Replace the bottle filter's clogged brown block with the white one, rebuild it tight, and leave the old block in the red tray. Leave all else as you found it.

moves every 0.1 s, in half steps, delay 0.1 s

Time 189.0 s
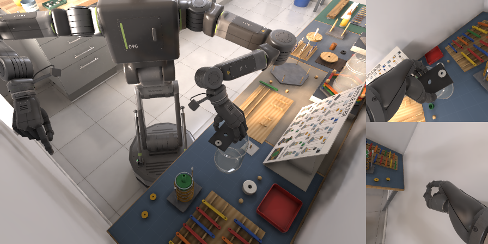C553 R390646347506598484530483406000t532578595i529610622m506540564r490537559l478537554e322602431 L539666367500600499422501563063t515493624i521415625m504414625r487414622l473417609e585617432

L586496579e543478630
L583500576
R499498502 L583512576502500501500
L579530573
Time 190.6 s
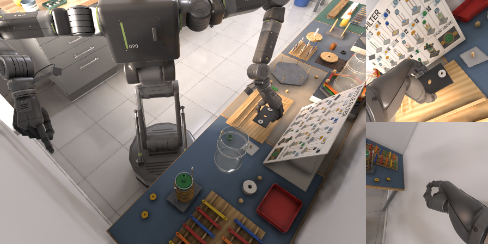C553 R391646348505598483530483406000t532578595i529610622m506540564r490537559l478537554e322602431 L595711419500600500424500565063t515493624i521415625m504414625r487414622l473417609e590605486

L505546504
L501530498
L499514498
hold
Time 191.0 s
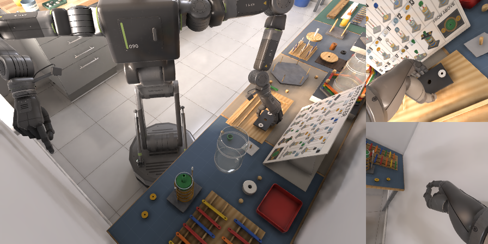C553 R391646347505598483530483406000t532578595i529610622m506540564r490537559l478537554e322602431 L596718419500600500424500565063t515493624i521415625m504414625r487414622l473417609e592608481

hold
hold
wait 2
L499498498
L497500495
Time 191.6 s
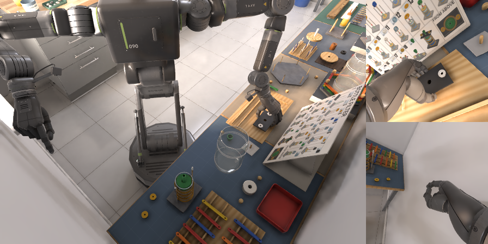C553 R390646347505598483530483406000t532578595i529610622m506540564r490537559l478537554e322602431 L596718419500600500424500565063t515493624i521415625m504414625r487414622l473417609e592608481

hold
L499500496
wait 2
Lt500492500i500505500m500502500
Lt500499500i500501500m500501500r500501500
Lt500501500i500499500m500499500r500499500l500499500
L499498498t500501500i500498500m500498500r500498500l500498500
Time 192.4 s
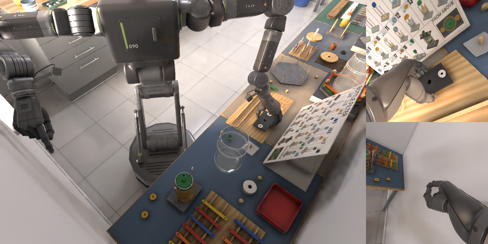C553 R390646347505598483530483406000t532578595i529610622m506540564r490537559l478537554e322602431 L596719419500600500424500564066t515495624i521414625m504414625r487414622l473417609e592608481

L499486498t500501500i500497500m500497500r500497500l500497500
L499470498t500502500i500497500m500497500r500496500l500497500
L495444495t500505500i500494500m500494500r500494500l501495500
L483426487l501494499
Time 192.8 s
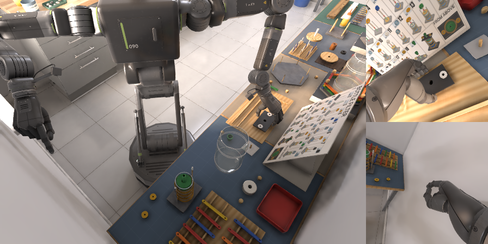C553 R391646347505598483530483406000t532578595i529610622m506540564r490537559l478537554e322602431 L596713418500600500424500564072t515497624i521410625m504410625r487409622l473413609e591606485

L463422467t500503500m500497500
L442426447l499495498
L429432433500500500500
L427434432
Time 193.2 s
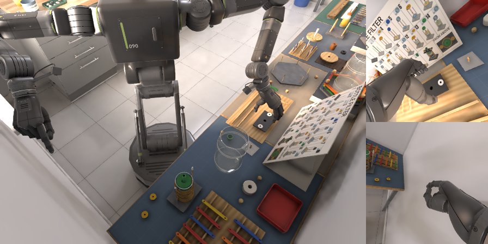C553 R390646348505598483530483406000t532578595i529610622m506540564r490537559l478537554e322602431 L586698410500600500423500564078t515500624i521407625m504407625r487407622l473408608e590604486

L427434432
L429434433
L427434432500500500500
L429434435500498500500
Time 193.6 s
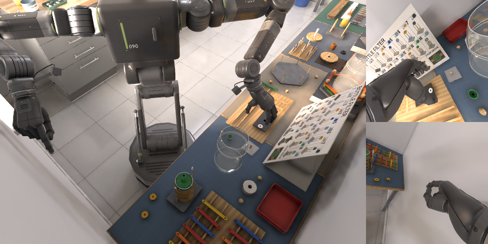C553 R390646347505598483530483406000t532578595i529610622m506540564r490537559l478537554e322602431 L570683395500600500423500564078t515500624i521407625m504407625r487407622l473408608e593609475

L429436435
L429436433
L427436432e491516390
L427442432e483508386
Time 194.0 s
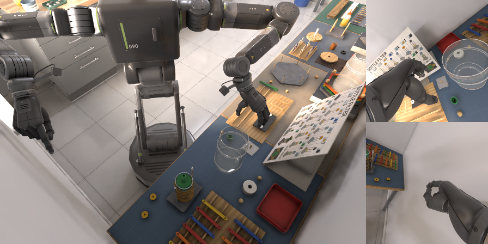C553 R390646347505598483530483406000t532578595i529610622m506540564r490537559l478537554e322602431 L557672384500600500423500563078t515500624i521407625m504407625r487406622l473408608e592614456

L422456429e472508376
L419474426e461514375
L415488423e451514377
L414496421500498500500e441512380
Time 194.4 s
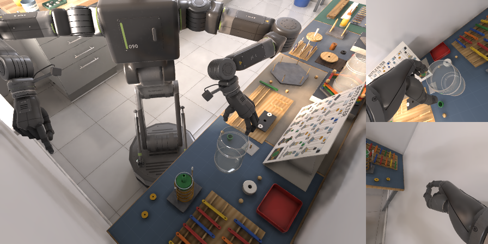C553 R390646347505598483530483406000t532578595i529610622m506540564r490537559l478537554e322602431 L541666369500600500423500564078t515500624i521407625m504407625r487406622l473408608e585616431

L415500423e433508388
L415500423
L413502422
L413504422
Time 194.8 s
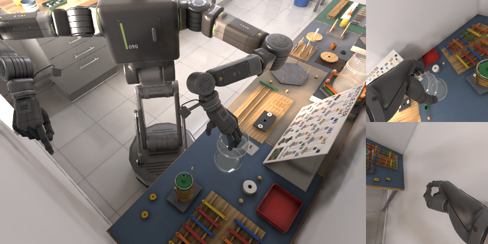C553 R390646347505598484530483406000t532578595i529610622m506540564r490537559l478537554e322602431 L523666353500600501422500563078t515500624i521407625m504407625r487406622l473408608e571618410

L415512423
L417518424e411508432
L419522426e411506440
L423520431498498499500e410506449
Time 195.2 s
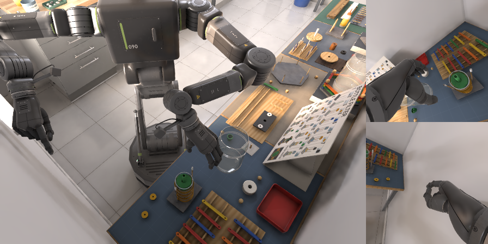C553 R390646347505598484530483406000t532578595i529610622m506540564r490537559l478537554e322602431 L506669337500600501422500563078t515500624i521407625m504407625r487406622l473408608e553620396

L440516446
L462508465
L485502486498500501500
L497500497
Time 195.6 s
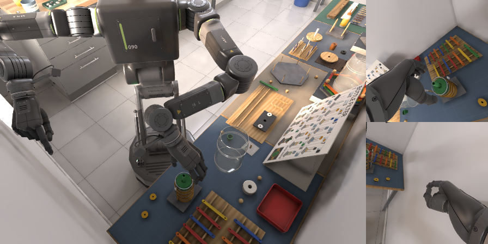C553 R390646347506598484530483406000t532578595i529610622m506540564r490537559l478537554e322602431 L497672329501600500421500562078t515500624i521407625m504407625r487406622l473408608e542621390

hold
hold
hold
hold
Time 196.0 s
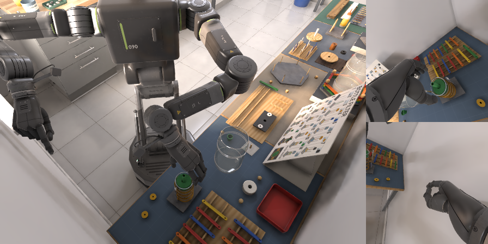C553 R390646347505598484530483406000t532578595i529610622m506540564r490537559l478537554e322602431 L497672329500600500421500562078t515500624i521407625m504407625r487406622l473408608e542621390

hold
L503498505
L504498507
hold
hold
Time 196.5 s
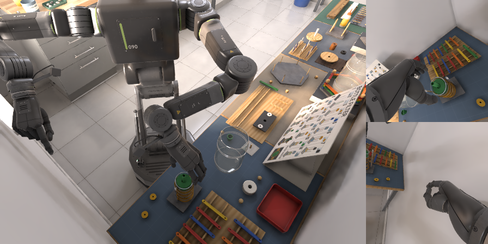C553 R390646347506598484530483406000t532578595i529610622m506540564r490537559l478537554e322602431 L497672329500600500422500562078t515500624i521407625m504407625r487406622l473408608e542622391

hold
L501508502
L501522502
L503540503
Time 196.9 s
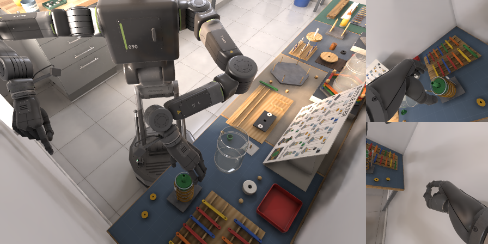C553 R390646347506598484530483406000t532578595i529610622m506540564r490537559l478537554e322602431 L497674329500600500422500562078t515500624i521407625m504407625r487406622l473408608e542623391

L503548503500502500500
L501550502
L501548502
L501538502e494512500
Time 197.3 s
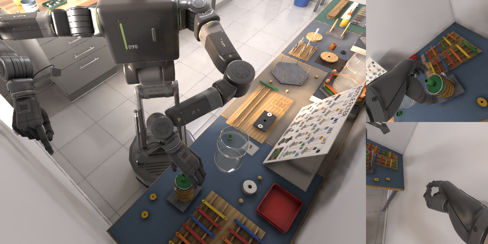C553 R390646347506598484530483406000t532578595i529610622m506540564r490537559l478537554e322602431 L497684329500600500422500563078t515500624i521407625m504407625r487406622l473408608e541628392

L501524502
L501510502
hold
hold
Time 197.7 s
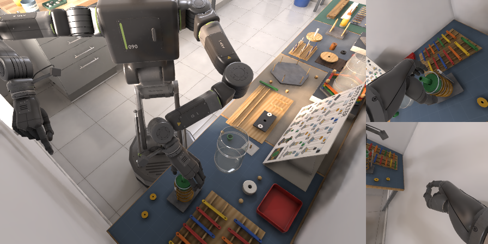C553 R390646347506598484530483406000t532578595i529610622m506540564r490537559l478537554e322602431 L497688329500600500422500563078t515500624i521407625m504407625r487406622l473408608e541629392

hold
Lt500494500i500505500m500506500r500506500l500506501
Lt500489500i500511500m500511500r500511500l500506501
Lt500497500i500501500m500501500r500505500l500502500
Lt500492500i500503500m500502500r500505500l499500499
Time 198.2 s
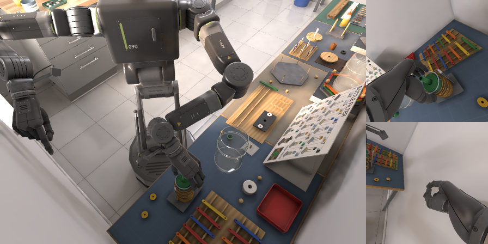C553 R390646347506598484530483406000t532578595i529610622m506540564r490537559l478537554e322602431 L497688329500600500422500563063t515492624i521414626m504414625r487415622l474416611e541629392

Lt500498500i500503500m500504500r500503500l499498499
Lt500496500i500504500m500505500l499498499
Lt500501500i500499500m500501500l499497498
Lt500495500i500501500r500502500l499499498
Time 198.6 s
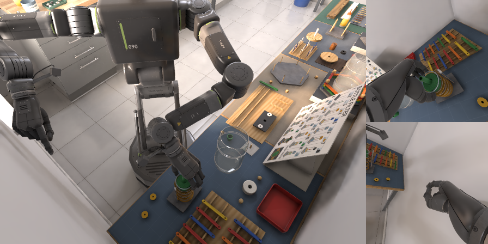C553 R390646347506598484530483406000t532578595i529610622m506540564r490537559l478537554e322602431 L497688329500600500422500563061t515491625i521414626m504416625r487417622l473418611e541629392

Lt500490500i500503500m501500500r500501500
L501496502t501487499i500506500m500502500r500501500
L501486502t501490499i500507500
L502472501t501490499i500509500m500504500r500502500l500501500
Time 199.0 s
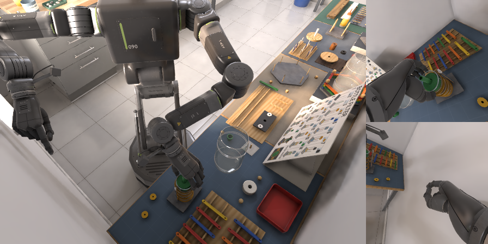C553 R390646347506598484530483406000t532578595i529610622m506540564r490537559l478537554e322602431 L497687329500600500422500563058t515487625i521413626m504415625r487419622l472417609e541628392

L502454501l500502500
L501442502t501489499r500502500
L501436502
L501436502
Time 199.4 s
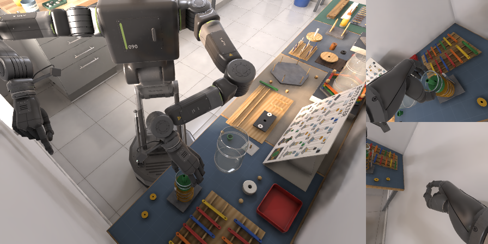C553 R390646347506598484530483406000t532578595i529610622m506540564r490537559l478537554e322602431 L497677329500600500422500563057t515488624i521414626m504416625r487421622l472419609e542624391

L503436505
L506438514500502500500e516466502
L512458547500512500500e539476515
L522484581500520500500e566494532
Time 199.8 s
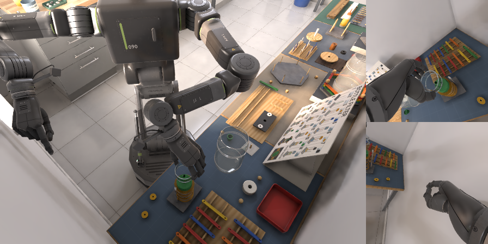C553 R390646347506599484530483406000t532578595i529610622m506540564r490537559l478537554e322602431 L498666333500600500424500565057t515488624i521414626m504416625r487421622l472419609e546618392

L525506604500526500500e579506544
L526520609500528500500
L524542602502526501500
L520564586502522501500
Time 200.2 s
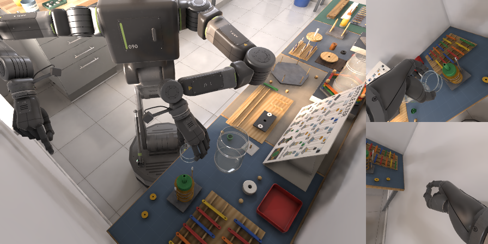C553 R390646347506598484530483406000t532578595i529610622m506540564r490537559l478537554e322602431 L503671355500600499438501579057t515488624i521414626m504416625r487421622l472419609e560621401

L514588562502516501500
L511602542500512500500e519542528
L509608529500508500500
L507608527500508500500
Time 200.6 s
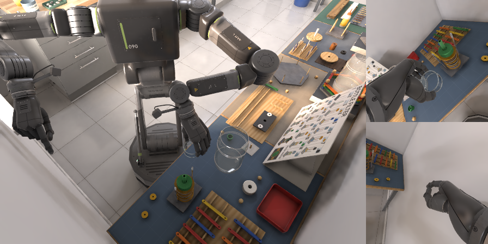C553 R390646347506598484530483406000t532578595i529610622m506540564r490537559l478537554e322602431 L505689362500600499444501583057t515488624i521414626m504416625r487421622l472419609e565629407

L507608527502506501500
L506604524500506500500e499544518
L506588516e495534511
L504572509
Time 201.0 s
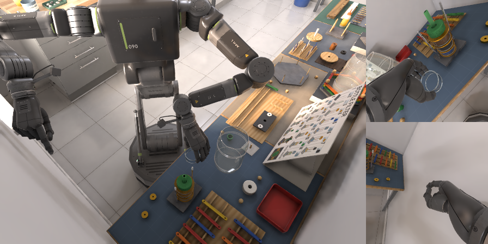C553 R390646347506598484530483406000t532578595i529610622m506540564r490537559l478537554e322602431 L506711367500600500448501585057t515488624i521414626m504416625r487421622l472419609e565639411

L501548502
L499530502
L502512501
L502502501
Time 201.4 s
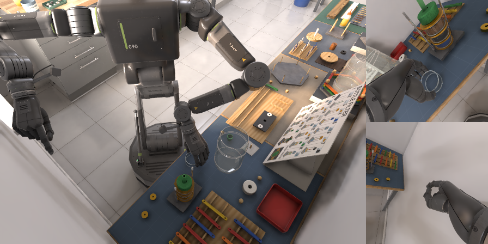C553 R390646347506598484530483406000t532578595i529610622m506540564r490537559l478537554e322602431 L506717367500600500448501585057t515488624i521414626m504416625r487421622l472419609e563642411

hold
L502500501
hold
R502498501
Lt501492500i499507500
L502500501500502500500t500497500i500502500m500501500
Lt500501500i500499500m500499500r500499500
Lt500501500i500498500m500498500r500498500l500498500
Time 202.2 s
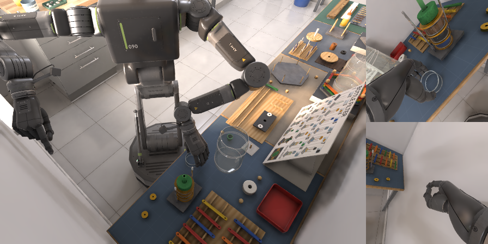C553 R390646347506598484530483406000t532578595i529610622m506540564r490537559l478537554e322602431 L506717367501600500448501586059t515489625i521413626m504416625r487421622l472419609e564642412

L502498501499498502500t500502500i500498500m500498500r500497500l500497500
L502486501t500502500i500498500m500497500r500497500l500496500
L502470501500500500500t500506500i500495500m500495500r500493500l500493500
L500444500t500506500i500496500m500496500r500491500l501494500
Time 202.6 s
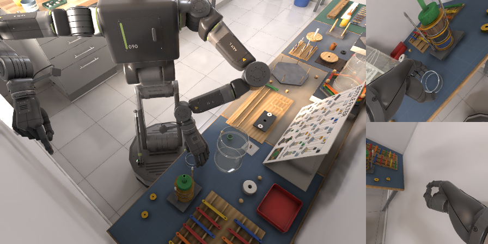C553 R390646347506598484530483406000t532578595i529610622m506540564r490537559l478537554e322602431 L506714367500600499448501585065t515492625i521410626m504412625r487417622l472414609e564641412

L499422498500500500500i500499500r500493500l501497500e511462491
L497402489500496500500i500502500l500497499e509452484
L498392479500494500500e501450480
L495388474500492500500e499452479
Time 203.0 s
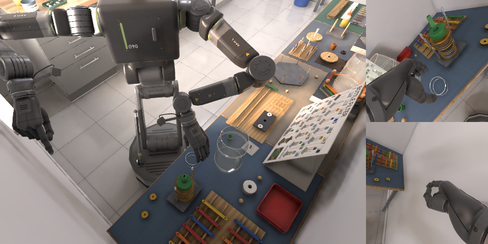C553 R390646347506598484530483406000t532578595i529610622m506540564r490537559l478537554e322602431 L505697365500600499446501584071t515496625i521410626m504410625r487410622l473409608e566633409

L494388469500492500500e492448475
L492392462500490500500e483450471
L489404449502486501500e474458466
L483432425502480501500e454472456
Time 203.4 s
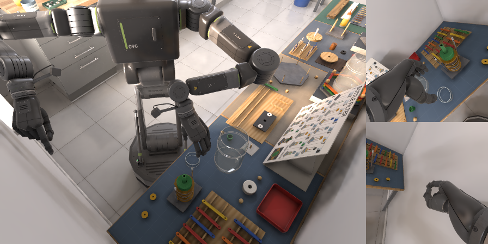C553 R390646347506598484530483406000t532578595i529610622m506540564r490537559l478537554e322602431 L503676357500600499440500580071t515496625i521410626m504410625r487410622l472408608e563624404

L479462403500474500500e435484449
L477488394500472500500e423492448
L476500396498472499500e421496454
L483504419498478499500
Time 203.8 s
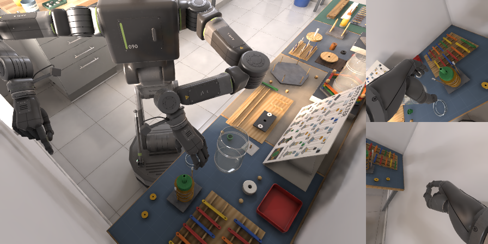C553 R390646347505598484530483406000t532578595i529610622m506540564r490537559l478537554e322602431 L498671337500600501426499568071t515496625i521410626m504410625r487410622l472408608e549621394

L491504448498486499500
L499502475
hold
hold
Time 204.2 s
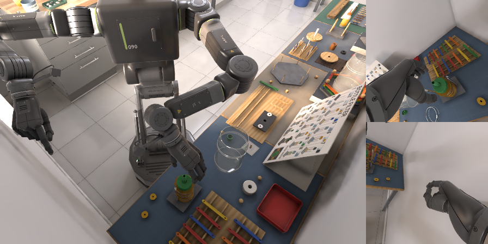C553 R390646347506598484530483406000t532578595i529610622m506540564r490537559l478537554e322602431 L497672329500600500422500563071t515496625i521410626m504410625r487410622l472408608e543621391

hold
hold
L500512500
L500526500
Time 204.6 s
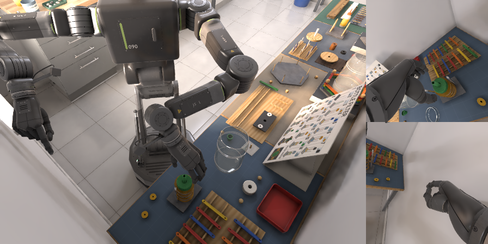C553 R390646347506598484530483406000t532578595i529610622m506540564r490537559l478537554e322602431 L497673329500600500422500563071t515496625i521410626m504410625r487410622l472408608e542622391

L502542501500502500500
L502550499498504499500
L502556501
L502552501
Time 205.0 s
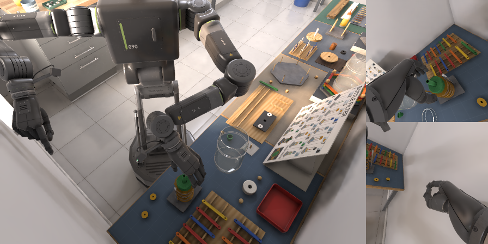C553 R390646347506598484530483406000t532578595i529610622m506540564r490537559l478537554e322602431 L497682329500600499423501564071t515496625i521410626m504410625r487410622l472408608e542627391

L501542502
L501526502e498508501
L501514502
hold
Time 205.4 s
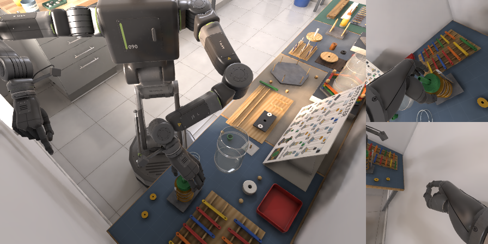C553 R390646347506598484530483406000t532578595i529610622m506540564r490537559l478537554e322602431 L497689329501600499423501564071t515496625i521410626m504410625r487410622l472408608e541630392

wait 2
Lt500498500i500502500m500503500r500503500l500503501
L501498502500502500500t500492500i500507500m500508500r500508500l500508501
L501498502500500500500t500489500i500511500m500512500r500512500l500511501
Lt500489500i500511500m500510500r500510500l500507500
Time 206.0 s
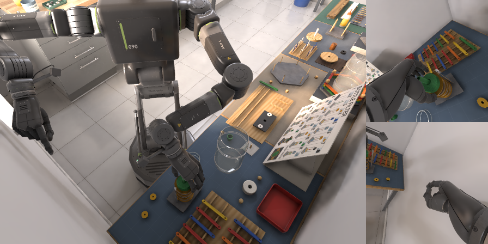C553 R390646347506598484530483406000t532578595i529610622m506540564r490537559l478537554e322602431 L497689329501600499424501565058t515490625i521416626m504417626r487417622l472416610e541630392

Lt500497500i500504500m500505500r500505500l500504500
Lt500501500m500500499r500504500l500504500
Lt500497499i500502499m500500499r500504500l500505500
Lt500491499i500504499m500502499
